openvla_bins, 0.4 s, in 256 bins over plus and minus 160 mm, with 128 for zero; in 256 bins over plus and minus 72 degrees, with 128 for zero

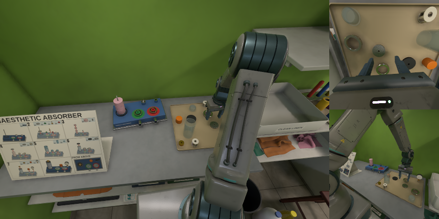R 271 40 844, -1 68 74, -98 13 -13, 61. Base. Camera 723, 0 -68 -73

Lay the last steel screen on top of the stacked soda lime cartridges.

141 138 133 128 128 128 142 128 128 128
